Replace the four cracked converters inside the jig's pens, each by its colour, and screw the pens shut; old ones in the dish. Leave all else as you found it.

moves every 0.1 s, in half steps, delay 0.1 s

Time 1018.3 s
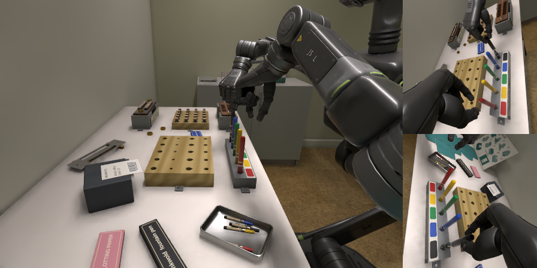C522 R529558450498600499441498419002t515534624i516557626m506545563r490543556l478542551e584509536 L534544390500600500557500418006t515468624i515439626m507457574r490460566l478461559e555528298

R502504499
hold
hold
hold
R500502496
hold
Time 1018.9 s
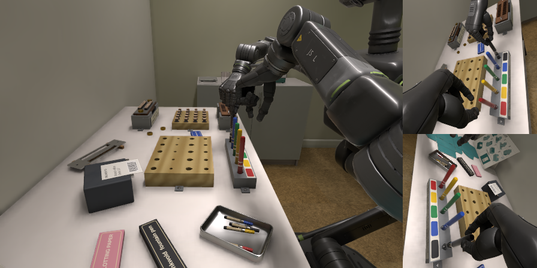C522 R529561450498600499441498419002t515534624i516557626m506545563r490543556l478542551e584509536 L534544390500600500557500418006t515468624i515439626m507457574r490460566l478461559e555528298

R501502497
R502502499
R504504498
R502506499
R502506499
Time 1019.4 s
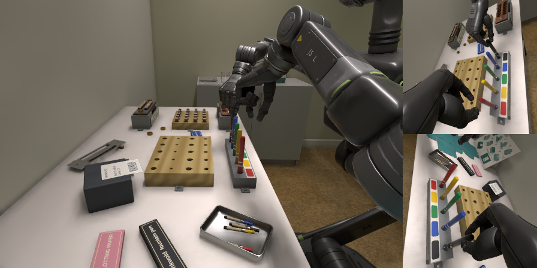C522 R529562449498600499441498419002t515534624i516557626m506545563r490543556l478542551e584509536 L534544390500600500557500418006t515468624i515439626m507457574r490460566l478461559e555528298

R502506499
R502506499
R502504499
hold
R502498499
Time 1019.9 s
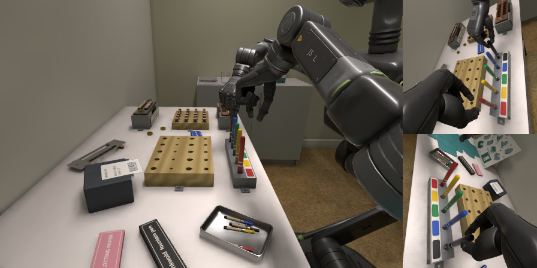C522 R529564449498600499441498419002t516534624i516557626m506545563r490543556l478542551e584510536 L534544390500600500557500418006t515468624i515439626m507457574r490460566l478461559e555528298

hold
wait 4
R500498500501510497500
R500500500501526497500t501511497i502490496
R501500502501550497500
R503500501502568499500
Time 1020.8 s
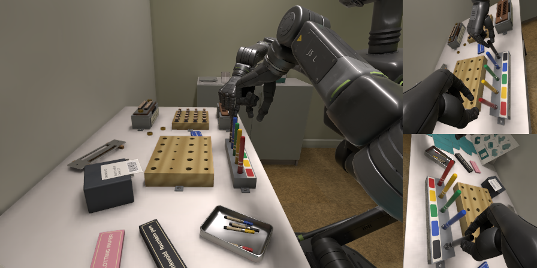C522 R529564449499600500435499424002t516534624i516557626m506545563r490543556l478542551e583509536 L534544390500600500557500418006t515468624i515439626m507457574r490460566l478461559e555528298

R503500501502584499500i501491497
R502500499500592500500t501510497
R502498499500598500500
R502500499500602500500
R502500499500602500500e420454414
